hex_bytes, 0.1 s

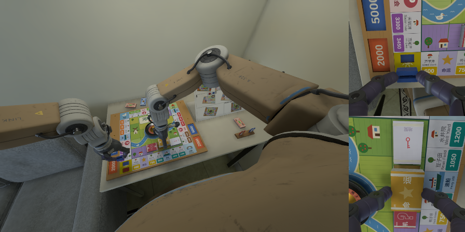R -57 576 292, 0 100 -1, 27 -1 -96, 39, tips 0 -28 146, 0 27 146. L -252 534 188, 0 100 0, 96 0 28, 24, tips 0 21 145, 0 -20 146. Base. Camera 640, 0 78 63, 100 0 0

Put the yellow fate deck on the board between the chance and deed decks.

7FD7F9838800800800CF28008008008008008008018067FF800800800EC0800800800800800800800800800
